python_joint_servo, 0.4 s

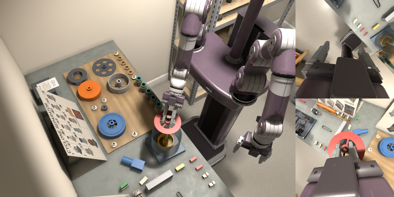R joints -40 10 40 112 0 -25 0, 400 92 277, 53 43 -73, 63 -77 0, 27. L joints 52 2 20 123 0 35 -20, 233 412 320, 0 1 -100, 53 -85 0, 94. Torso joints 850. Base. Camera 806 540 1313, -31 -47 -82, -85 53 1
right.servo_j([-0.690, 0.167, 0.695, 1.962, 0.004, -0.437, -0.002])
right.gripper.move(0.027)
left.servo_j([0.907, 0.026, 0.355, 2.149, -0.002, 0.604, -0.348])
left.gripper.move(0.094)
torso.move(0.850)
base.move(0.000, 0.000, 0.000)

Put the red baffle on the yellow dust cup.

right.servo_j([-0.702, 0.289, 0.767, 1.892, 0.003, -0.564, 0.007])
right.gripper.move(0.000)
left.servo_j([0.908, 0.026, 0.355, 2.149, -0.001, 0.604, -0.349])
